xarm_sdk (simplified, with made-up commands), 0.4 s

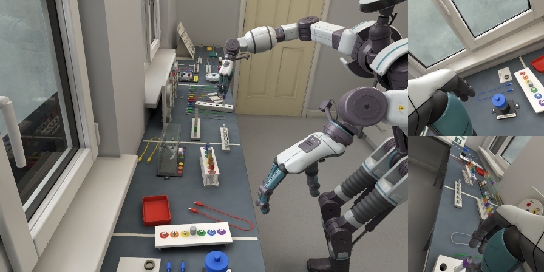R 684 -494 132, 1 4 -100, 34 94 4, 28, tips 21 34 153, 34 82 155, 9 83 154. L 489 674 308, 0 0 -100, -90 -44 0, 119, tips 22 14 152, 30 -130 154, 6 -130 154. Base. Camera 643 1279 777, 8 -88 -48, -99 -11 4
right.set_servo_cartesian([684.5, -493.9, 132.1, 177.5, -0.1, 160.4])
right.set_gripper_position(203)
right.move_thumb(21.5, 33.7, 153.1)
right.move_index(34.0, 82.4, 154.6)
right.move_middle(8.8, 82.6, 154.5)
left.set_servo_cartesian([489.2, 674.0, 308.0, -179.9, 0.1, -64.0])
left.set_gripper_position(850)
left.move_thumb(21.5, 13.6, 151.9)
left.move_index(29.9, -129.6, 153.6)
left.move_middle(5.8, -130.1, 154.5)
base.move(0.0, 0.0, 0.0)

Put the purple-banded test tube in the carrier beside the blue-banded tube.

right.set_servo_cartesian([685.2, -492.2, 101.0, 177.9, 0.0, 160.8])
right.move_thumb(21.6, 33.6, 153.1)
right.move_index(34.0, 82.5, 154.6)
left.set_servo_cartesian([489.3, 674.0, 307.9, -179.9, 0.1, -64.0])
base.move(0.0, 0.2, 0.0)
